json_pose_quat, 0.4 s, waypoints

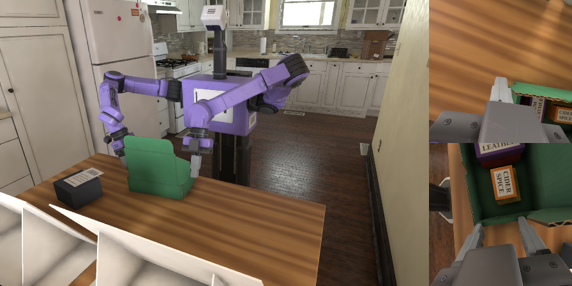R 501 -162 69, -5 38 -92, 99 14 0, 64. L 539 124 116, 42 6 -90, 14 -99 0, 0. Base. Camera 1225 523 582, -83 -39 -41, -42 91 -1
{"right": {"position": [0.501, -0.162, 0.069], "rotation": [0.148, -0.644, -0.739, -0.130], "gripper": 0.064}, "left": {"position": [0.539, 0.124, 0.116], "rotation": [0.014, -0.973, -0.071, -0.219], "gripper": 0.000}, "base": [0.000, 0.000, 0.000]}

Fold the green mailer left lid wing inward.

{"right": {"position": [0.502, -0.162, 0.059], "rotation": [0.143, -0.643, -0.741, -0.127]}, "left": {"position": [0.516, 0.107, 0.115], "rotation": [0.013, -0.974, -0.070, -0.217]}}
